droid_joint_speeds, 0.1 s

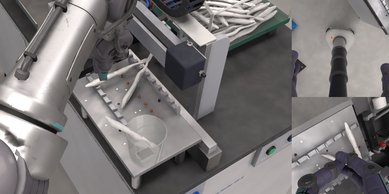R joints 116 12 9 93 35 -6 -68, 421 -162 1044, 36 23 -91, 84 36 42, 0, tips 0 0 95, 8 0 96, -8 1 95. L joints 130 11 72 81 130 89 -27, 326 17 1295, 0 0 -100, 0 -100 0, 83, tips 0 50 96, 8 -49 97, -8 -49 97. Torso joints 524. Camera -145 -352 1657, 64 11 -76, 20 -98 3

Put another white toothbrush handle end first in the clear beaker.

[-0.07, -0.15, -0.11, -0.14, -0.12, -0.06, -0.08, 1.00, 0.000, -0.028, 0.008, 0.000, 0.032, 0.006, 0.000, 0.028, 0.005, 0.00, -0.01, 0.00, 0.00, 0.00, 0.00, 0.00, 0.00, 0.000, 0.000, 0.000, 0.000, 0.000, 0.000, 0.000, 0.000, 0.000, 0.000]
